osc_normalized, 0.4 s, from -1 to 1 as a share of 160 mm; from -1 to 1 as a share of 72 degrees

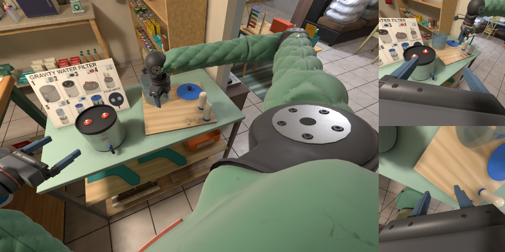R 624 -387 200, 10 -5 -99, 36 -93 8, 58. L 591 34 295, 38 -88 -29, -92 -38 -7, 110. Base. Camera 113 -60 732, 44 -45 -78, -71 -70 0

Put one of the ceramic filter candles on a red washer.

[-0.341, -0.513, -0.042, -0.005, 0.039, 0.250, -0.13, 0.000, 0.000, 0.000, 0.000, 0.000, 0.000, -1.00, 0.000, 0.000, 0.000]
